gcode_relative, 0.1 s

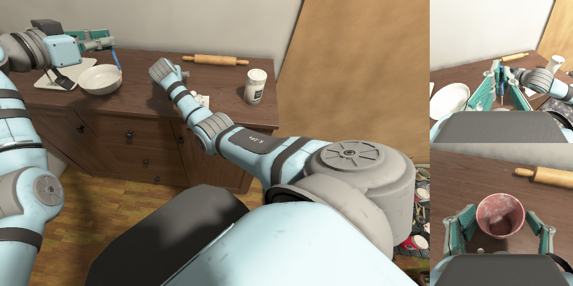R 686 -304 40, 68 -41 -61, -51 -86 0, 95. L 617 -119 261, 39 -87 -29, -91 -41 1, 5. Camera 77 -44 496, 45 -35 -82, -61 -79 0

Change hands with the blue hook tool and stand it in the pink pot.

T2 G91 G1 X0.0 Y0.0 Z0.0 A0.0 B0.0 C0.0 S0.0
